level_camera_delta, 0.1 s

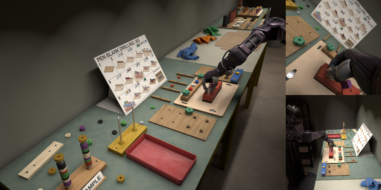R 295 524 922, 0 100 -1, -84 0 54, 13, tips 13 26 105, 20 51 105, 6 52 106, -8 34 55, -18 33 50. Base. Camera 588, -2 51 86, 100 5 0

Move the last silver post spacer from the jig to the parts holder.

R500486500500500500487t501509497i499497499m499496497r500500498l500500498 B500500500
